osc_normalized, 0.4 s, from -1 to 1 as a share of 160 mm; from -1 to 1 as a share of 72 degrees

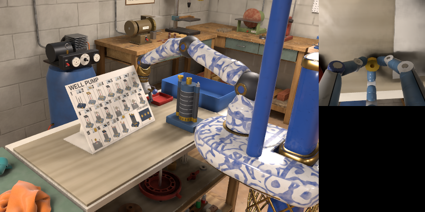R 681 -65 36, 1 4 -100, 52 85 3, 20, tips 0 -18 146, 16 10 146, -15 8 146. Base. Camera -424 1081 737, 60 -70 -40, -75 -66 4

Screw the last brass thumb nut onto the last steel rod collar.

[-0.182, -0.165, 0.086, 0.000, -0.002, 0.021, 0.92, 0.000, 0.000, 0.000, 0.000, 0.000, 0.000, 0.000, 0.006, 0.006, 0.000, 0.000, 0.000]
